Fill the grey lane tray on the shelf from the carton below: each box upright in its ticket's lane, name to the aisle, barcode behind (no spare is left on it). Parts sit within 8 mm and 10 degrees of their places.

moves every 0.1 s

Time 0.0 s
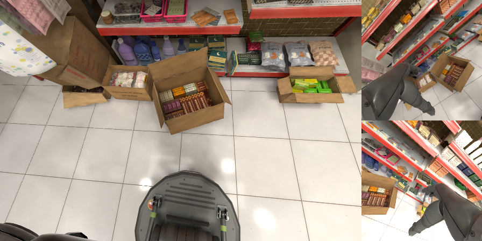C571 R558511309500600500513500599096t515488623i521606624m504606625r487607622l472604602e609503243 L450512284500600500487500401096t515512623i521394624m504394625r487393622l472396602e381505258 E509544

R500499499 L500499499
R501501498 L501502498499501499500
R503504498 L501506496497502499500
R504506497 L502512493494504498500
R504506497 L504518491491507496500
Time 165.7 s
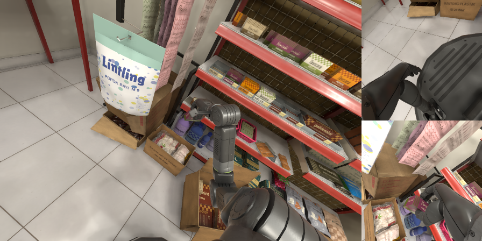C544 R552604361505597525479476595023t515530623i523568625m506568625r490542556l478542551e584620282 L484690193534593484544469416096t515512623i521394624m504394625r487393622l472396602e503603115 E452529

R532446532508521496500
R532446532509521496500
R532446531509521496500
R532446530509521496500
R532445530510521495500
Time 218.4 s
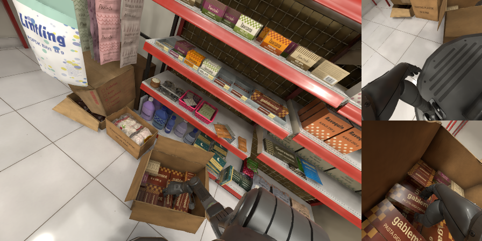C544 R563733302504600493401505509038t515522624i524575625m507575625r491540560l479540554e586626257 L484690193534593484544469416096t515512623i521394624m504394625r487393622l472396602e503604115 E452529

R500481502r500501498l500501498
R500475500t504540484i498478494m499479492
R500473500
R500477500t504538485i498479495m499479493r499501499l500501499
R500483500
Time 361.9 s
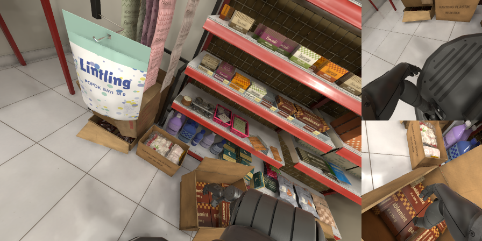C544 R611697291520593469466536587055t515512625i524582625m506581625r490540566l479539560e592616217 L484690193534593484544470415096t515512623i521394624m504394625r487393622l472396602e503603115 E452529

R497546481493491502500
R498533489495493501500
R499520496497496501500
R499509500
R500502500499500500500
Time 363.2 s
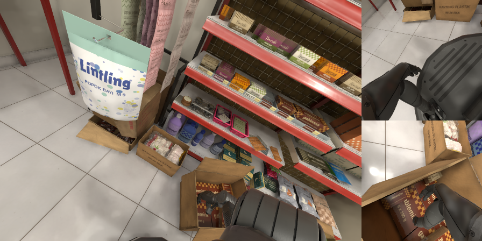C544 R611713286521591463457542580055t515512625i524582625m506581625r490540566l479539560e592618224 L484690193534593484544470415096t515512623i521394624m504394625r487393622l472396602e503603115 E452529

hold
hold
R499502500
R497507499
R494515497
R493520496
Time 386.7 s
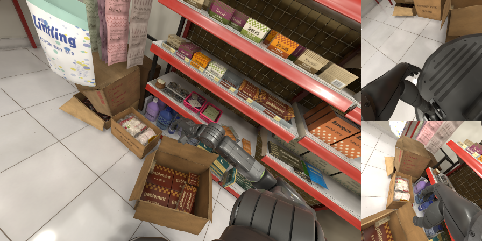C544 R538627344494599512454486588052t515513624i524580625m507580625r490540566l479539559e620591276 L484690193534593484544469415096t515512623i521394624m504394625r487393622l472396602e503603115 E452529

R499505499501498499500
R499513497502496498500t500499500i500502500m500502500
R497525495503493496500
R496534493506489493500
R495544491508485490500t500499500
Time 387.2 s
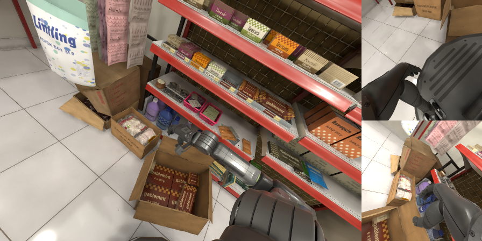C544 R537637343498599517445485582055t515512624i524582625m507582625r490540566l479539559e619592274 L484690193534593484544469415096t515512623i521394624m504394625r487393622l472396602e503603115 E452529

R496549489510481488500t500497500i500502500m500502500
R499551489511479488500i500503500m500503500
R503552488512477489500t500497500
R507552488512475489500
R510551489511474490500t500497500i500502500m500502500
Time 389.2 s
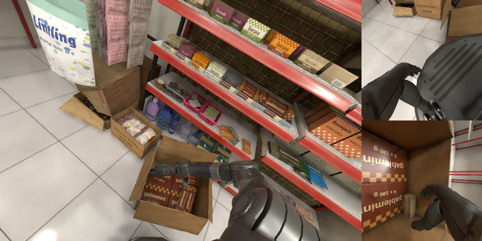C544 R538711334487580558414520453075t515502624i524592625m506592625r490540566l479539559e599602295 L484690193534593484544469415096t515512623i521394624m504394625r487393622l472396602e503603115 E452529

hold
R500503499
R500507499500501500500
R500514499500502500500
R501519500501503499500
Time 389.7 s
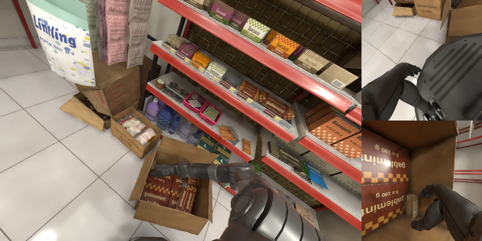C544 R538715334488580558413520454075t515502624i524592625m506592625r490540566l479539559e598604294 L484690193534593484544469415096t515512623i521394624m504394625r487393622l472396602e503603115 E452529

R501521500501503499500
R501520500501503499500
R500518500
R500517499
R500514501
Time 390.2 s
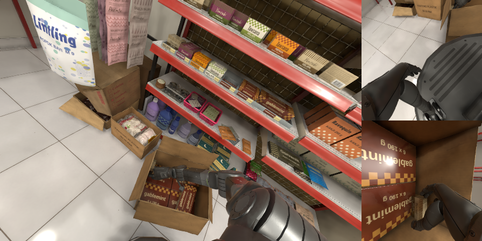C544 R539725334491580559412521457075t515502624i524592625m506592625r490540566l479539559e590613289 L484690193534593484544469415096t515512623i521394624m504394625r487393622l472396602e503603115 E452529

R500511501
R501506506
R503501511
R507498509
R514498505m499497500
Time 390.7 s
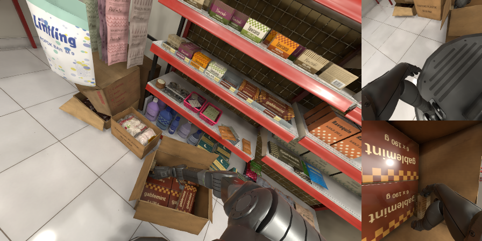C544 R540728336490580559413521456078t515502624i524592625m508599625r490540566l479539559e586616289 L484690193534593484544469415096t515512623i521394624m504394625r487393622l472396602e503603115 E452529

R518499502m498493501
R519499502m498490501
R518499504m497488501
R518498506m497486500
R519498508m497485500
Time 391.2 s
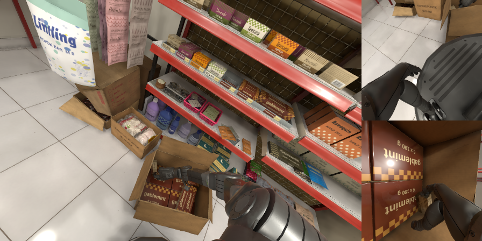C544 R548728335489581558413521455078t515502624i524592625m508599625r490540566l479539559e589615287 L484690193534593484544469415096t515512623i521394624m504394625r487393622l472396602e503603115 E452529

R518498508m497483500
R514498504m496484500
R509497499
R504493495m497495500
R502487497m500504501
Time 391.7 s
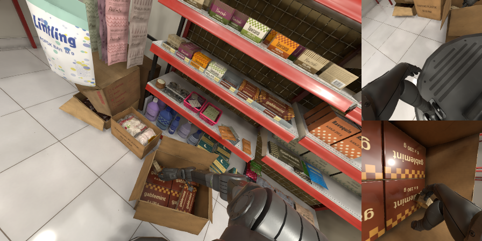C544 R553727335491580559412522457070t515502624i524592625m504582625r490540566l479539559e592614286 L484690193534593484544469415096t515512623i521394624m504394625r487393622l472396602e503603115 E452529

R501484500m502509501
R500484499t500503500i500498500m502507500
R497487499499500501500
R494490501497499502500i500498500m500497500
R490492502496499503500t500503500m500498500
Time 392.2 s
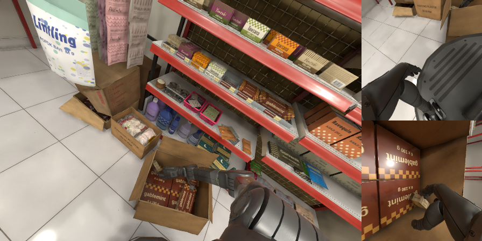C544 R552721335489581557412519456069t515505624i524590625m506588625r490540566l479539559e598608288 L484690193534593484544469415096t515512623i521394624m504394625r487393622l472396602e503603115 E452529

R488491503496498503500t501514500i500494500m500493500r500500498l500501498
R488491502496498503500t500505500i500496500m500496500r500500501l500501500
R489492502496499502500t500504500i500495500m500495500r500500501l500500501
R489493501496500502500t499500500i500495500
R490492502496500502500t500506500i500497500m500497500r500500499l500499500
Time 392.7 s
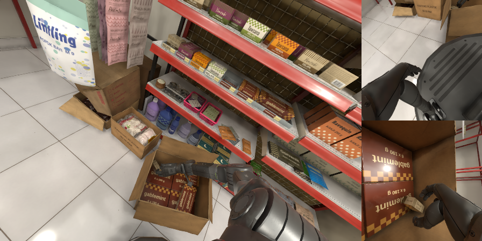C544 R546718336485584552412512454056t515512624i524584625m506582625r490540566l479539560e596606293 L484690193534593484544469415096t515512623i521394624m504394625r487393622l472396602e503603115 E452529

R490492503497500502500t500501500r499500500
R489492502497501501500t500504500i500495500m500495500r499500500
R488493501497501501500t500503500m500495500r500500501
R488494503497501500500i500495500
R489498502497501500500t500506499m500497499r501500500l501501500
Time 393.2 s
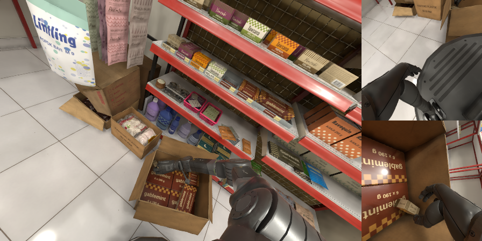C544 R540714337484587546411508454044t515518625i524577626m506576625r490540566l478538559e595604297 L484690193534593484544469415096t515512623i521394624m504394625r487393622l472396602e503603115 E452529

R490500502497501500500t501515497i499493499m500493498r500500497l501501498
R493500501t500503500i500498500m500498500r500500499l500501500
Rt500496501m500502501l500500501
R500499500r500500501
Ri500501500r500500501
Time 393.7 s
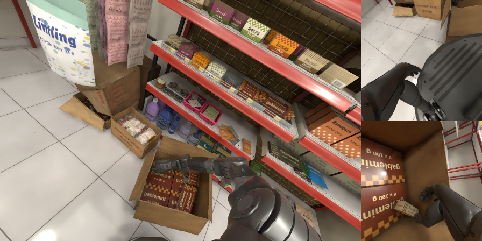C544 R538715337484588544411507455040t515519625i523574625m506575625r490540565l479539560e592604299 L484690193534593484544469415096t515512623i521394624m504394625r487393622l472396602e503603115 E452529

Ri500501500
R501501500501498499500
R501504501501496498500
R502509502502492496500
R502513503504489495500
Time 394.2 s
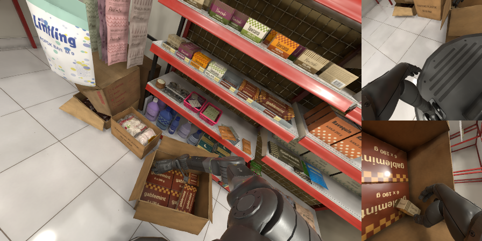C544 R538717338484588545414510450042t515519625i523575625m506576625r490540566l479539560e590605299 L484690193534593484544469415096t515512623i521394624m504394625r487393622l472396602e503603115 E452529

R503513503504489494500
R502512503503491495500
R501515502502494497500
R500520500
R500518500
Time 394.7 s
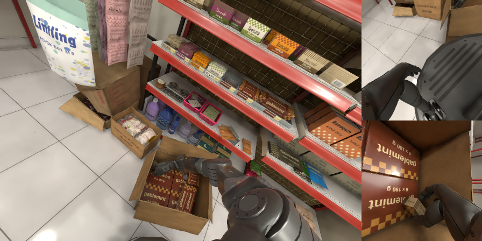C544 R539727339483587547423518439042t515518625i523575625m506576625r490540566l479539560e580612298 L484690193534593484544469415096t515512623i521394624m504394625r487393622l472396602e503603115 E452529

R500513500
R500508500
R500504499
R500501500
hold
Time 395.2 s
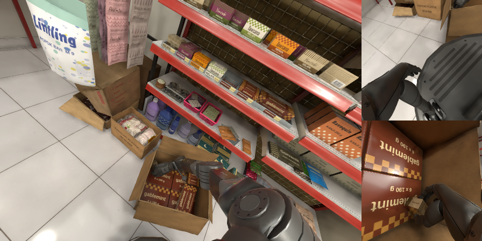C544 R539731339483587547423518439042t515518625i523575625m506576625r490540566l479539560e572617296 L484690193534593484544469415096t515512623i521394624m504394625r487393622l472396602e503603115 E452529

hold
Rt500502500i500497500m500497500
Rt500505500i500498500m500498500l500500499
Rt501512498i500495499m500495499r500500498l500500498
Rt500501500i500499500m500499500r499500500l501500500
Rt500501500i500498500m500498500r500500501l500500501
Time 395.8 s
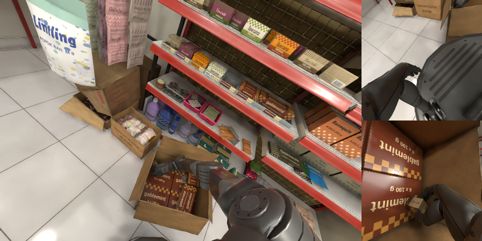C544 R539731339483587547423518439031t516526624i523572625m506572625r490540565l479539559e572617296 L484690193534593484544469415096t515512623i521394624m504394625r487393622l472396602e503603115 E452529

Rt500502500r500500501l500500501
Rt501513497i500494499m500494498r500501498l500500498
Rt501521494i499490498m500490497r500500497
Rt502524492i499487497m500489496r500500497
R500499499t503533486i498481494m500485494r500500497l501501497
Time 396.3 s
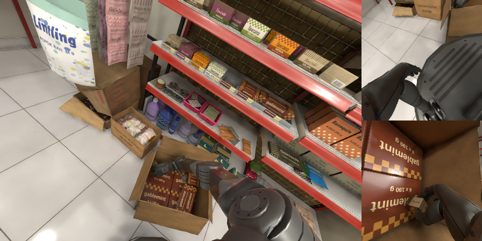C544 R539731339483587547423518439026t516529623i524571625m506569624r490540564l479539558e572617296 L484690193534593484544469415096t515512623i521394624m504394625r487393622l472396602e503603115 E452529

Rt504534485i498480494m499484494r500500497
Rt504535483i497479493m499483493r500500497
R500500500t504537483i497477493m499481493r500500497l500500498
Rl500500498
R500499499r500501497l500500498
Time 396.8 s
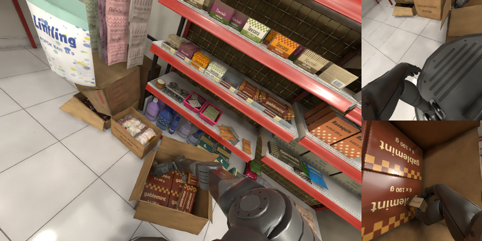C544 R539731339483587547423518439024t515530624i523569625m506567624r490540559l479540554e572617296 L484690193534593484544469415096t515512623i521394624m504394625r487393622l472396602e503603115 E452529

R502498498
R503495496t505538482r500501498l500501498
R503488496
R502481497
R501481499r500501499l500501499
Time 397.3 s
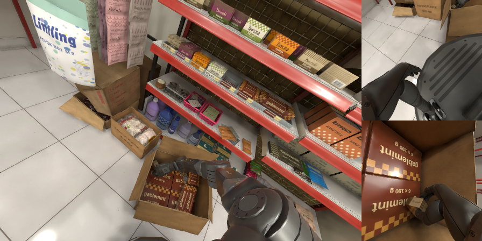C544 R540728338484587547423518439024t515530624i523569625m506568625r490541557l478541552e581612297 L484690193534593484544469415096t515512623i521394624m504394625r487393622l472396602e503603115 E452529

R501485499
R500491500
hold
hold
R502499497500502500500
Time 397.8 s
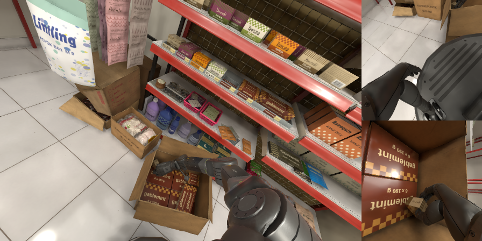C544 R541723337484587547423518439024t515530624i523569625m506568625r490542556l478542551e585609299 L484690193534593484544469415096t515512623i521394624m504394625r487393622l472396602e503603115 E452529

R504499495500505500500
R506498492500509500500
R506496492499513500500
R507496490499516500500
R506496492499518500500
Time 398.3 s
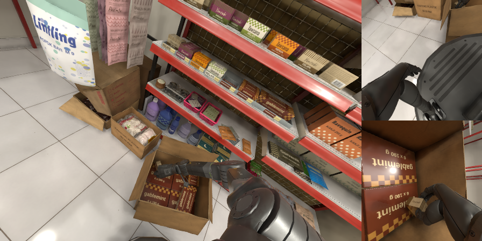C544 R544723333494588548412518457024t515530624i523569625m506568625r490542556l478542551e591608296 L484690193534593484544469415096t515512623i521394624m504394625r487393622l472396602e503603115 E452529

R505498493500519499500
R504498495500519499500
R504498496500519500500
R504498498500518500500
R504499497500518499500
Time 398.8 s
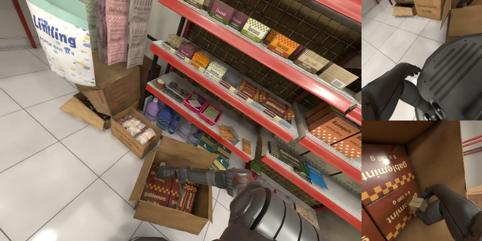C544 R547723331509588546403518485024t515530624i523569625m506568625r490542556l478542551e596609289 L484690193534593484544469415096t515512623i521394624m504394625r487393622l472396602e503603115 E452529

R504500498500519499500
R503500498501519500500
R503500499501519499500
R503500499501519499500
R504501500501519499500
